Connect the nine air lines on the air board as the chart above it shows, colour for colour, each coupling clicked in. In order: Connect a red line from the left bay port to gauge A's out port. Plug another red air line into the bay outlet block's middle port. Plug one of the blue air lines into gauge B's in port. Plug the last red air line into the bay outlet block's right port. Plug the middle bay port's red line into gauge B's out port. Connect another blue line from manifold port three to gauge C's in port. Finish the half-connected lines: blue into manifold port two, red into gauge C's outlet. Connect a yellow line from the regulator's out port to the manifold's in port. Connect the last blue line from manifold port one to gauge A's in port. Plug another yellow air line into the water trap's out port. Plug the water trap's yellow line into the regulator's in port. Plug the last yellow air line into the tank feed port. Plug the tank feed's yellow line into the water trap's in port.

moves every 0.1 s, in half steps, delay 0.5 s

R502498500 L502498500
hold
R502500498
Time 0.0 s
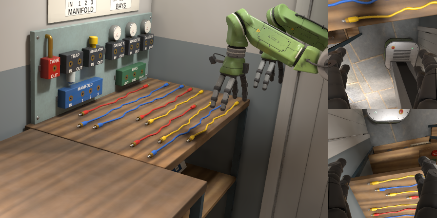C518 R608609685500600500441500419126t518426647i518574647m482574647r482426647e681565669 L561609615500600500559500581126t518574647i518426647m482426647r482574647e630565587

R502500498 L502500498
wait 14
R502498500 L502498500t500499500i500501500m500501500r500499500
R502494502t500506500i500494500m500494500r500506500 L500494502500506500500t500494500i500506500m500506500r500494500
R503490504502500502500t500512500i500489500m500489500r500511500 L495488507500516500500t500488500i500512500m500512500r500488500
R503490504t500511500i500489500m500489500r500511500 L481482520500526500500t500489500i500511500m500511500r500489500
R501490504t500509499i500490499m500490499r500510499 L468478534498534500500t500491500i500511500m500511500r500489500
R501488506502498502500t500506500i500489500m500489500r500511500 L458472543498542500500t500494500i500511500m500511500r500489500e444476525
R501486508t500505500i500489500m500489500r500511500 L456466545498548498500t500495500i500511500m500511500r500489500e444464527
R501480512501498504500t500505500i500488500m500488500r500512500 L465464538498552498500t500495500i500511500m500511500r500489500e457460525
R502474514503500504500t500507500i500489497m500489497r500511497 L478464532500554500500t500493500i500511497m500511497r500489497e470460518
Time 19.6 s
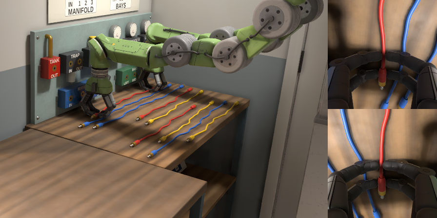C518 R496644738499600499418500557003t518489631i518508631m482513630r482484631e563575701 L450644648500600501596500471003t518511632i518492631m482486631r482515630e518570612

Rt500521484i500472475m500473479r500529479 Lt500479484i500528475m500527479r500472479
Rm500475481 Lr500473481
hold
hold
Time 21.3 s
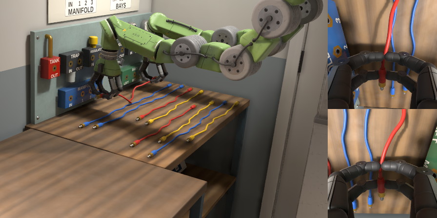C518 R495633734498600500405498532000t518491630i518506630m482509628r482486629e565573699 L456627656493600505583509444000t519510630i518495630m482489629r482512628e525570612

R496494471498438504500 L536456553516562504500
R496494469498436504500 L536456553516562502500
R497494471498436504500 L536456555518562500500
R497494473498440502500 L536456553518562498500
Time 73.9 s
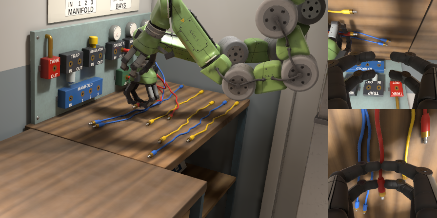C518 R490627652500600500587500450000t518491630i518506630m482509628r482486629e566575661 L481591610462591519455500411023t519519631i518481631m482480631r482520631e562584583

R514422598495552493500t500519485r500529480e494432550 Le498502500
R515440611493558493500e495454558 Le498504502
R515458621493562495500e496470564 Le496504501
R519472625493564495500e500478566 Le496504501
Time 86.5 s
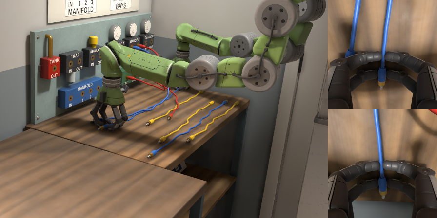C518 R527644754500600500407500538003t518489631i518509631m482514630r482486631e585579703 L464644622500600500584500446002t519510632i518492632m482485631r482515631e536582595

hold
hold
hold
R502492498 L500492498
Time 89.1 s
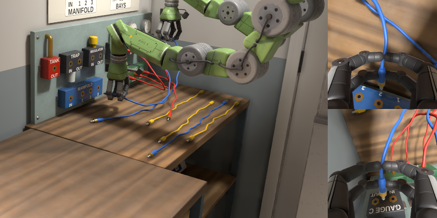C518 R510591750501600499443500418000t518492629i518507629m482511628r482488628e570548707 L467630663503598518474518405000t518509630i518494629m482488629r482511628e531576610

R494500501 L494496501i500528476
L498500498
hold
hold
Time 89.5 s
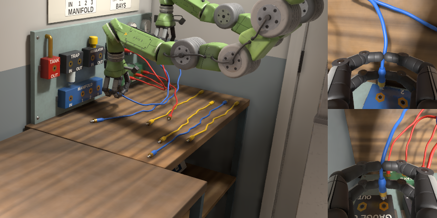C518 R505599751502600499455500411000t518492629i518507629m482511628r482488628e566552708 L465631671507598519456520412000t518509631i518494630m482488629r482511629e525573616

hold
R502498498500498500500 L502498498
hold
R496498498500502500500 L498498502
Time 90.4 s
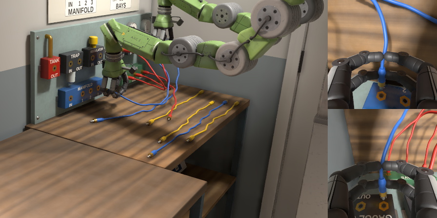C518 R504599752502600499455500411000t518492629i518507629m482511628r482488628e565552709 L463631672507598520456521413000t519509631i518494630m482488629r482511629e524571616

R494496501 L492496501
R500496500
hold
R500498498
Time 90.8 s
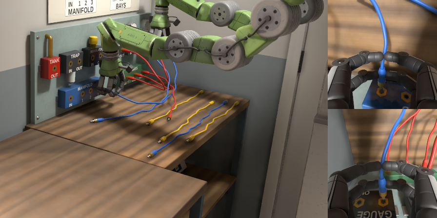C518 R500599753501600499453500412000t518492629i518507629m482511628r482488628e562550710 L460630674507598519457520412000t519509631i518494630m482488629r482511629e520568619

hold
hold
R494498501 L494494503
R485498504 L487492506
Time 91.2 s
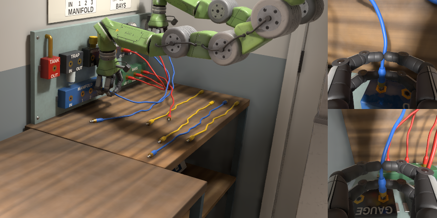C518 R498599754501600499452500412000t518492629i518507629m482511628r482488628e561548711 L458631675508598519457520412000t519509631i518494630m482488629r482511629e518565620

R479496507 L479490509
R477496507 L476492511m500528479
R479496507 L479488509
L485494508
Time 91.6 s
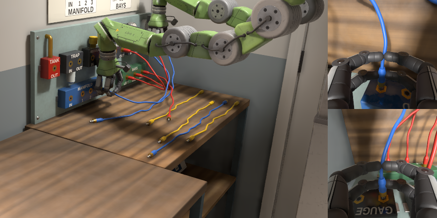C518 R498599754501600499452500412000t518492629i518507629m482511628r482488628e560548711 L458631675507598519457520412000t519509631i518494630m482488629r482511629e517564620

R490496503e500504500 L487494506r500472479
R494498501 L492494503
R498500498 L498498502
R505500495 L504500499
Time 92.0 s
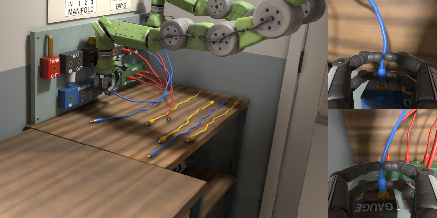C518 R495599756501600499452500412000t518492629i518507629m482511629r482488629e557543713 L455630676508598519457520412000t519509631i518494630m482489629r482512629e513557623

R507500495 L504500497
hold
R500498496 L500498498
R498498500 L498496500
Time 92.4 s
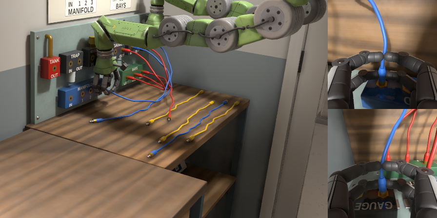C518 R495599756501600500452500412000t518492629i518507629m482511629r482488629e558546713 L455630676508598519457520412000t519509631i518494630m482489629r482511629e514559622

L496496500
hold
hold
hold
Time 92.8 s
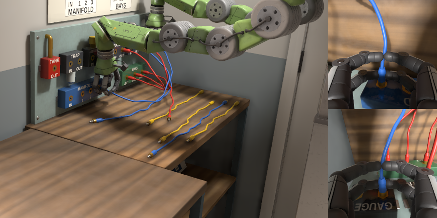C518 R496599755501600500452500412000t518492629i518507629m482511629r482488629e559548712 L456630676507598519457520412000t519509631i518494630m482488629r482511629e516562621

Rt500515488i500475481m500476483r500525483 L500498500t500482486i500524480m500525482r500476483
R500500498t500505495i500490492m500489493r500513493 Lt500493494i500510492m500512493r500488493
Rt500493500i500507499m500503500r500498500 Lt500506499i500492499m500497500r500503500
Rt500490501i500512501m500508502r500493502 Lt500510500i500487501m500493501r500507501
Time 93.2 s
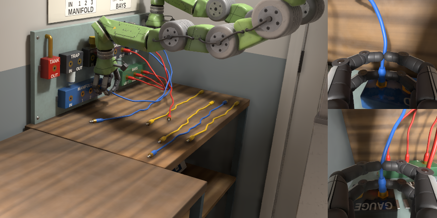C518 R496599756501600499452500412000t518492629i518507629m482511629r482488629e558547713 L455630676507598519457520412000t519509631i518494630m482488629r482511629e515561622

Rt500489502i500513502m500508502r500493502 Lt500510500i500486501m500492501r500508501
R502500496t500494502i500508502m500507502r500494502 Lr500507501
R505492495t500499500i500503500m500502500r500498500 L505494495t500501500i500497500m500498500r500502500
R507484493 L507490493
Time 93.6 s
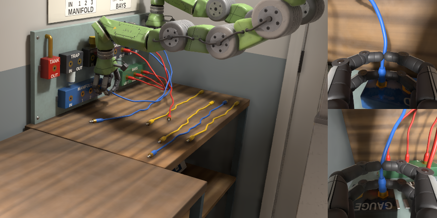C518 R496599756501600500452500412000t518491629i518507629m482512629r482487629e558547713 L455630676507598519457520412000t519510630i518494630m482488630r482512629e515561622

R515474492t500501500i500499500r500501500 L513486490m500501500r500499500
R522466485500498500500 L518484488
R528460471500490500500 L514482488
R528460453500478500500 L507478489
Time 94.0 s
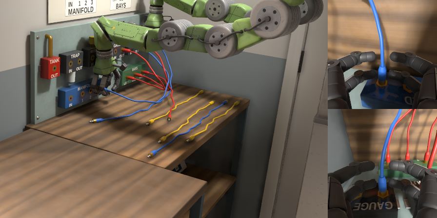C518 R495600756501600499452500412023t518480631i518519631m482519631r482481631e558547713 L454630676507598519457520412023t519520630i518481630m482481630r482520630e515561622

R529470429500462500500 L506476485500496500500
R527480409500450500500 L511476477498490500500
R525490394500440500500 L514474469498486500500
R524498388502434502500 L514476467498482500500
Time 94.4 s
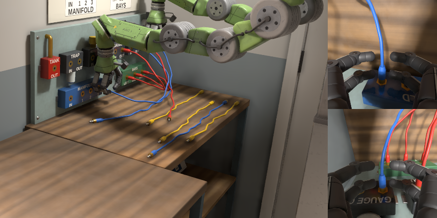C518 R497594754501600500454500411022t518481631i518519630m482520630r482481631e561546710 L457628675507598519457520412023t519519630i518480630m482481630r482520630e517563620

R522504388505430507500 L511482461496476501500
R522508388507430509500e544544437 L508488455492470501500
R522514388507430511500e550544440 L506494452492466499500
R522518388509430511500 L504496452492464499500
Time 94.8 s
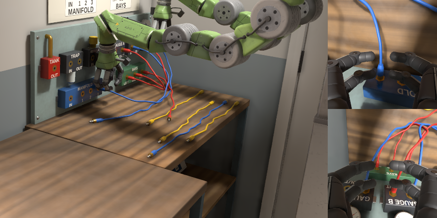C518 R502588741499600501477501403022t518481631i518519630m482520630r482481631e566549702 L457623672506598519460520411023t519519630i518480630m482481630r482519630e519563618

R522524388509432511500 L502502452492462499500
R522526388509432511500 L500504452492460499500
R522530390507430505500 L500512450490460499500
R519534392506432499500 L500516450490460499500
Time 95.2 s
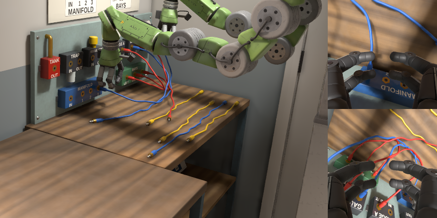C518 R507589714491599505533507406022t518481631i518519630m482520630r482481631e579561684 L459619663502599516480516403023t519519630i518480630m482481630r482519630e525566612

R517548395505436493500 L500522452492460499500
R516564405504442486500 L500524454494462497500
R514584421502452482500 L499526458494466497500
R512598437500462482500e500530484 L499526462494470497500
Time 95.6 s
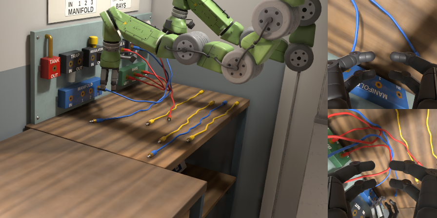C518 R510593693481598505569518430022t518481631i518519630m482520630r482481631e588571675 L459620653499599511505511401023t519519630i518480630m482481630r482519630e527567609

R508602455500472484500e501524488 L502522470494476497500
R506596470500482486500e497524492 L503518476496480498500
R506572483499490490500 L502514482496486500500
R505546491501494494500 L501508488498490500500
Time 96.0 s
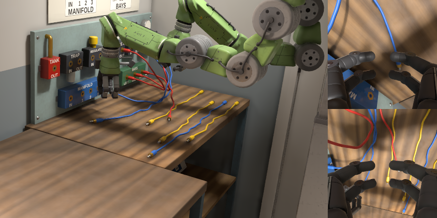C518 R514606669485599501596515475022t518481631i518519630m482520630r482481631e591581667 L458625641498600504537505407023t519519630i518480630m482481630r482519630e529570604

R502520496 L503502494
R502506500500500500500 L502500498500498500500
hold
hold
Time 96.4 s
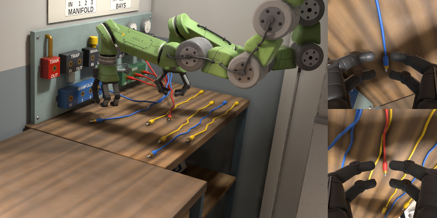C518 R515627660498600500600502493022t518481631i518519631m482520630r482481631e591586665 L458630635499600501553501415023t519519630i518480630m482481630r482519630e529571602

L504498500
hold
hold
R504498502
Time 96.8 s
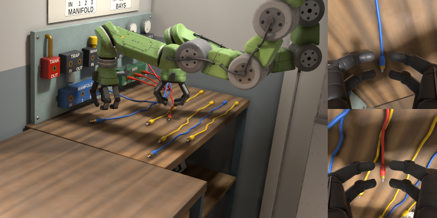C518 R515631659500600500600500495022t518481631i518519631m482520630r482481631e590587664 L458631634500600500556500417023t519519630i518480630m482481630r482519630e528571602

hold
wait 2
R502512500 L502508500
R502524498500502500500 L502520500500498500500
R502536498 L504536500
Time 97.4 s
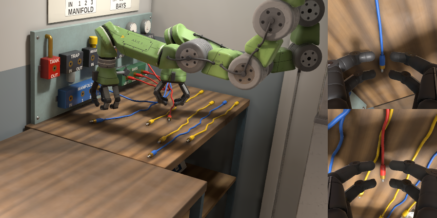C518 R515631659500600500600500495022t518481631i518519631m482520630r482481631e591587665 L458631634500600500556500417023t519519630i518480630m482481630r482519630e529571602

R504542499500502500500 L504544500500496500500
R508536499500502500500 L504542500
R512522499 L504534502
R520508498 L504524500
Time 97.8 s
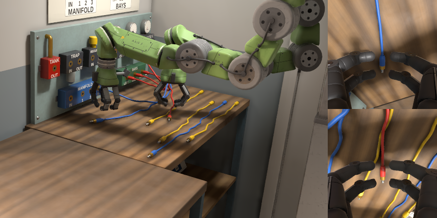C518 R515634659500600500600500495022t518481631i518519631m482520630r482481631e591588665 L458633634500600500556500417023t519519630i518480630m482481630r482519630e528572602

R524502499 L504516499
R522500499
R516502500500498500500 L502502500
R504508500500494500500 L502502500
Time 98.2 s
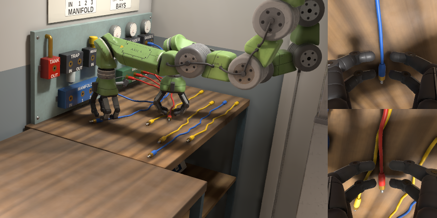C518 R516642659500600500600500493022t518481631i518519631m482520630r482481631e592592665 L458642634500600500558500418023t519519630i518480630m482481630r482519630e528576602

R494512501500490500500
R492512501500488500500
R496508500500492500500 Lt499500501
R500506498500496500500t500498501 Li500501501m500499501r500499501
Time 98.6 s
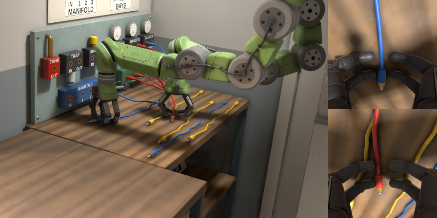C518 R520642658500600500600500493022t518481631i518519631m482520630r482481631e596593665 L458644634500600500558500418023t519519630i518480630m482481630r482519630e529577602

hold
Rt500497502 Lt500500501
Rt500496502
Rt500496503
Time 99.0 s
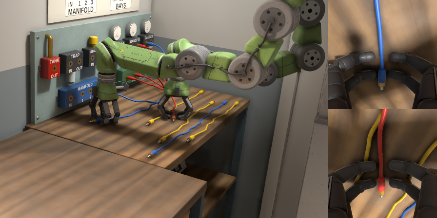C518 R519644659500600500600500501019t518483629i518519630m482520630r482481631e595594665 L458644634500600500558500418022t519519630i518481630m482481630r482519630e528577602

Rt500502502i500496500m500496500r500504500 Lt500496500i500505500m500505500r500495500
Rt500503501i500495500m500495500r500505500 Lt500495500
Rt500503501i500495500m500495500r500505500 Li500505500m500505500r500495500
Rt500503501i500495500m500495500r500505500 Lt500497500i500505500m500505500r500495500
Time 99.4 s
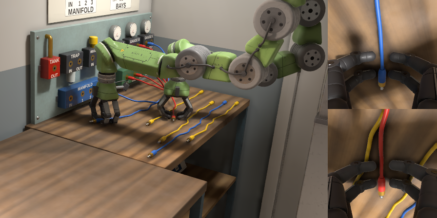C518 R519644659499600500600501502020t518483629i518519630m482520630r482481631e595594665 L458644634500600500558500418021t518519631i518481631m482481631r482518631e528577602

Ri500495500m500495500r500505500 Lt500497500i500505500m500502500r500499500
R504506500t500498500i500495500m500501500r500500499 Lt500497500i500505500m500500499
Rt500498500i500495500m500501500r500500499 Lt500497500i500505500r500501500
Ri500495500 Lt500496500i500505500
